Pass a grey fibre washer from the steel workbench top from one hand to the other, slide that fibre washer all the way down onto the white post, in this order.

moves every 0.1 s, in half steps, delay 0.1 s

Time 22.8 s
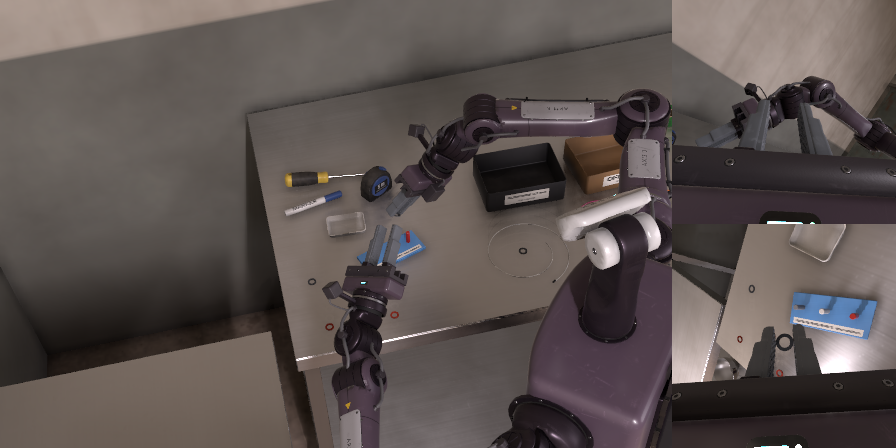C547 R502859591442581499564547561017e617797581 L500820546531461587574452452028e483847407

R489536512532496482500
R488536510532496482500
R489538509532496482500
R491542508533496484500
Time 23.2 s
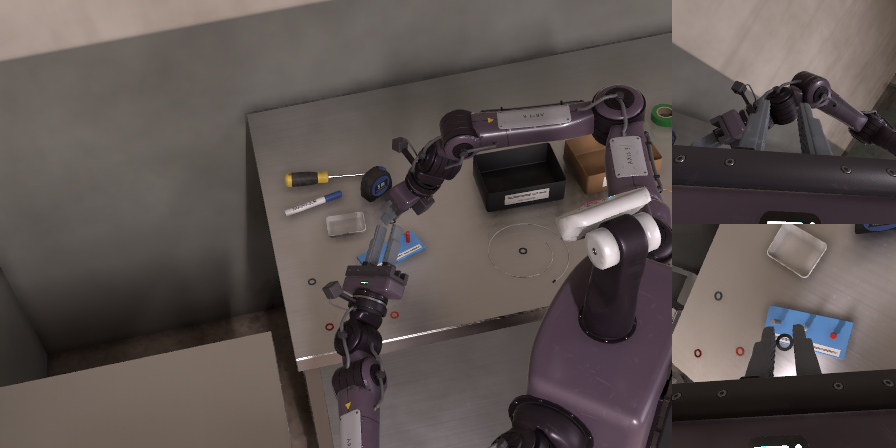C547 R499867594453586517566522572017e606795582 L500820546531461587574452452028e483847407

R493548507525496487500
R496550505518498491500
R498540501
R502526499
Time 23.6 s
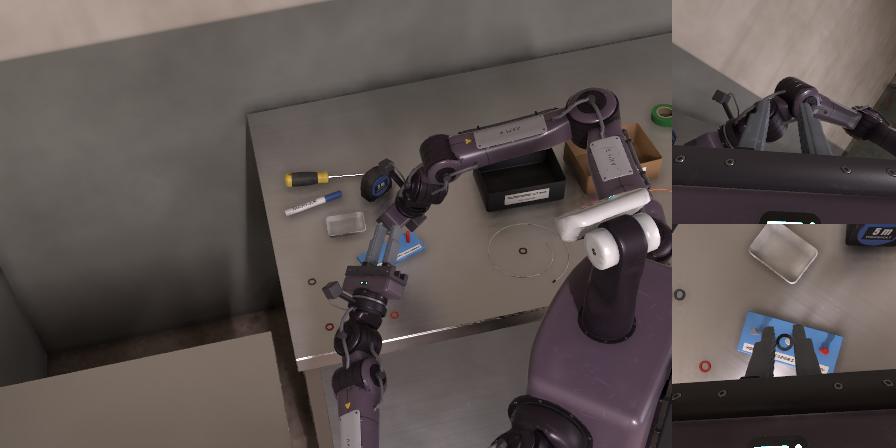C547 R497878596461586532565501576017e596796582 L500820546531461587574452452028e483847407

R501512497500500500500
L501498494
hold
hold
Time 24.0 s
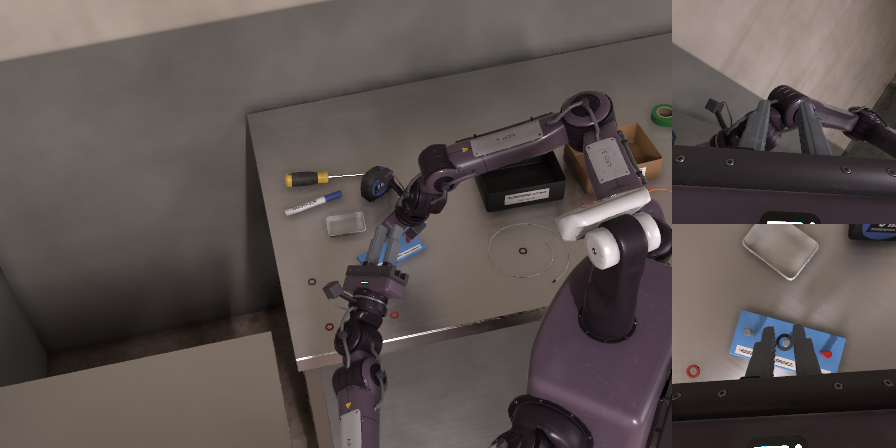C547 R497882597461586533565500576017e595797582 L500820546531461587574452452028e483847407

R502498496498500497500
R501498497494500494500
R499498498490500488500
R500500500488500484500
